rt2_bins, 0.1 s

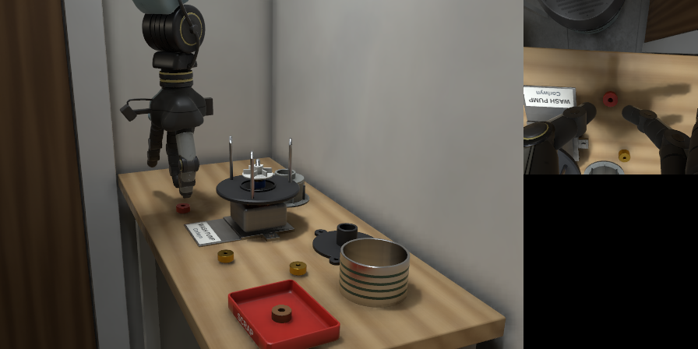R 551 79 65, 0 -1 -100, 26 96 -1, 35, tips 0 -32 175, 30 120 161, 0 26 178, -30 121 160. Camera 51 -839 409, 57 76 -31, 80 -60 0

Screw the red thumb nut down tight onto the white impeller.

0 128 128 128 128 128 128 199 128 128 127 128 128 128 128 125 127 128 128 128
